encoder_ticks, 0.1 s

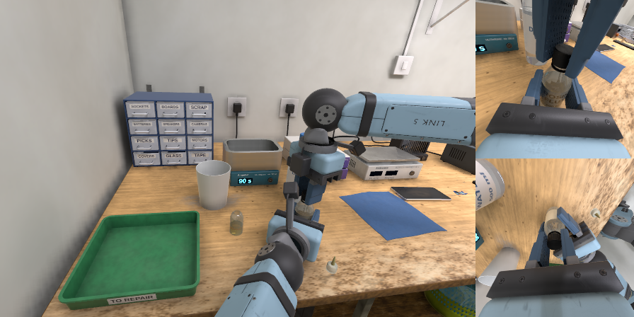R joints 61 7 -79 75 -119 89 135, 598 42 109, 0 0 -100, -94 -35 0, 23. L joints 12 16 -41 87 -30 -1 -131, 601 40 50, 79 -61 -7, -61 -79 0, 39. Torso joints 288. Camera 225 261 363, 90 -16 -41, -16 -99 5
2740,2124,1145,2897,690,3055,3586,23,2180,2225,1584,3042,1712,2038,556,39,288

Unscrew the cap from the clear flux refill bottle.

2740,2125,1144,2900,684,3054,3595,18,2179,2225,1586,3042,1712,2037,557,35,288
